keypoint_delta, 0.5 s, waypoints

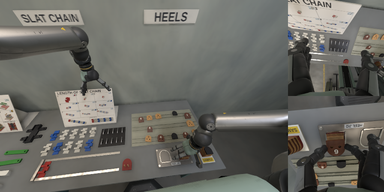R 260 670 186, -1 100 1, -99 -1 -10, 41, tips 0 -30 145, 23 81 144, 0 28 146, -23 79 145. L -302 397 466, 0 100 0, 99 0 14, 126, tips 0 76 145, 23 -74 147, 0 -74 147, -23 -74 147. Base. Camera 1544, 0 69 72, 100 0 0

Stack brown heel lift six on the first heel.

R500505500486500499515500502t500518495i500500500m500475491r500500500 L500500500500500499500500500 B500500500
